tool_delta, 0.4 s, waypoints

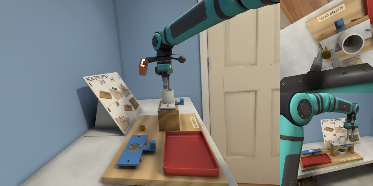R 118 116 733, 0 100 0, -39 0 -92, 25. Camera 279, -2 16 99, 99 10 0

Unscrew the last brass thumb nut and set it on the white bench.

R418501503500500548490
